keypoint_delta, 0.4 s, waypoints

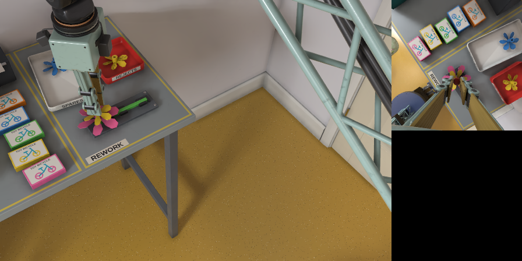R -220 786 687, 0 100 0, 10 0 100, 21. Camera 871, 3 79 61, 100 -3 0

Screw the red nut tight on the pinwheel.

R500500500499500488502500511
